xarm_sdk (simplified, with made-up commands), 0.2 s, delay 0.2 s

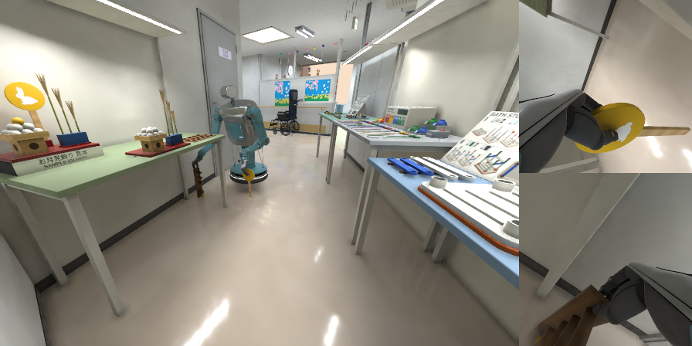R 518 -324 334, -1 -3 -100, 8 -100 3, 6, tips 17 34 124, 23 54 126, 5 55 125. L 396 296 366, -14 49 -86, -96 -28 0, 3, tips 17 -34 125, 25 -51 125, 4 -53 125. Base. Camera 1714 1337 1036, -77 -53 -37, -56 83 -1
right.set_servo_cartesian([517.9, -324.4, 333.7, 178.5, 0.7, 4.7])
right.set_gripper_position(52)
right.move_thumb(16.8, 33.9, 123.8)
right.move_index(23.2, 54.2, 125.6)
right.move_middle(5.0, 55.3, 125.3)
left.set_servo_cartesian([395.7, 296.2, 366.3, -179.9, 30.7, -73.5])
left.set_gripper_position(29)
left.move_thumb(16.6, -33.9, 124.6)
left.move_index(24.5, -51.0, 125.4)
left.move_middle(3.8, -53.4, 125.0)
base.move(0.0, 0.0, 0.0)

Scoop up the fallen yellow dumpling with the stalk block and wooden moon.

right.set_servo_cartesian([516.4, -307.6, 335.0, 178.5, 0.7, 4.7])
right.set_gripper_position(0)
right.move_thumb(20.9, 63.2, 110.6)
right.move_index(19.3, 34.3, 116.1)
right.move_middle(5.0, 44.8, 120.1)
left.set_servo_cartesian([395.7, 296.2, 366.7, -179.8, 30.7, -73.5])
left.set_gripper_position(0)
left.move_thumb(20.1, -61.0, 113.5)
left.move_index(19.3, -35.6, 117.9)
left.move_middle(4.5, -45.0, 120.6)
base.move(0.0, 0.1, 0.0)
